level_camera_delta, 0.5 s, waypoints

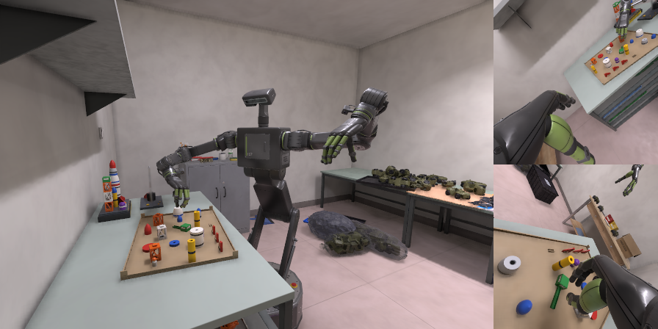R -318 350 1030, -3 97 -26, 88 -10 -47, 18, tips 15 30 124, 24 63 125, 6 64 125, -10 40 66, -21 39 60. L 305 95 734, -1 100 0, 95 1 31, 96, tips 15 12 123, 21 -106 124, 4 -106 125, -13 -107 122, -28 -104 102. Base. Camera 459, 0 15 99, 100 0 0

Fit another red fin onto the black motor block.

R499500501500500500500t500500500i500500500m500500500r500500500l500500500 L499499501500500500500 B530551520
